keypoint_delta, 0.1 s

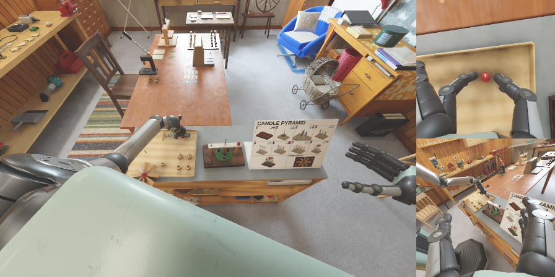R 401 389 169, -77 27 58, 63 14 77, 126, tips 0 -75 145, 23 74 147, 0 74 147, -23 74 147. L -171 813 571, 7 94 32, 98 -1 -20, 29, tips 0 24 144, 23 -102 129, 0 -22 146, -23 -103 129. Base. Head 22 56. Camera 835, 0 83 56, 100 0 0

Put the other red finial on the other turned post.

R500500501 L501501499493502502502501500t500497501i500500500m500502501r500500500 B500500500 E500499
